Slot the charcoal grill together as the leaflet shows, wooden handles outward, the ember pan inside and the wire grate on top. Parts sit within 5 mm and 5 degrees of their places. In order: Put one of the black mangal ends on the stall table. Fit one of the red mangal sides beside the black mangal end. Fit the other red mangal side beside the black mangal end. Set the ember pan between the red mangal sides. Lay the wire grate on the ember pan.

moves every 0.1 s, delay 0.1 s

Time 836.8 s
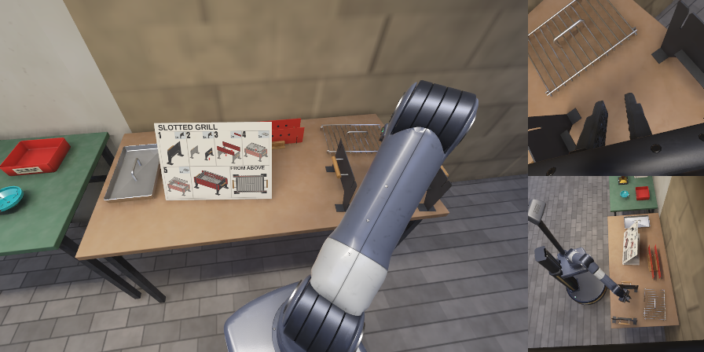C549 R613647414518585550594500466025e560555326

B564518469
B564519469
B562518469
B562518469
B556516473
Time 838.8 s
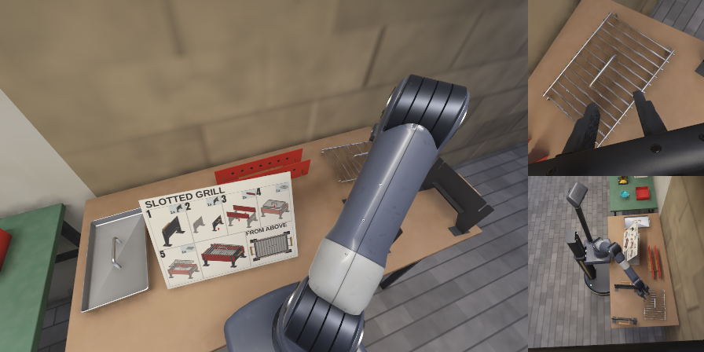C549 R606648415520585549592500461044e554552326

R451505501499510500500
R451505501500510500500
R451504501500510501500
R450504502500511501500
R447506501499512501500
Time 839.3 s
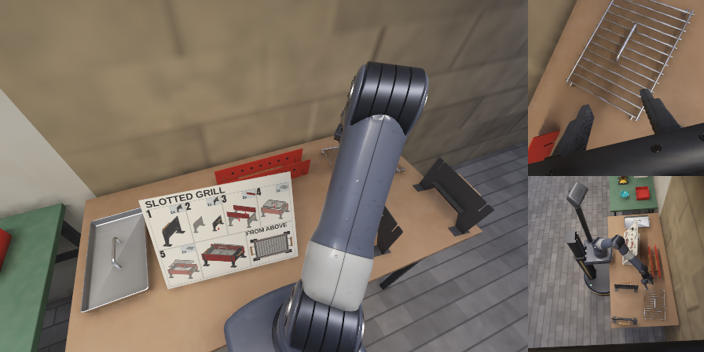C549 R577651416530585543582500443061e539548328

R446506501499511500500
R447506501500511500500
R447505501500511501500
R446505502500511501500
R446505502500511500500
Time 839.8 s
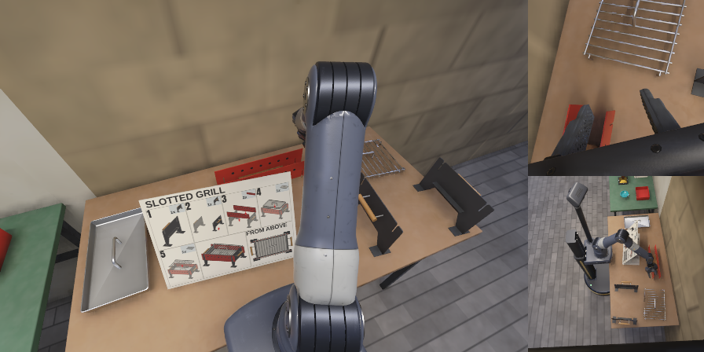C549 R548654417538586535569500427061e523550332

R447506501500511500500
R447506501499511501500
R448506501499511501500
R447505501500511500500
R449505501500511500500
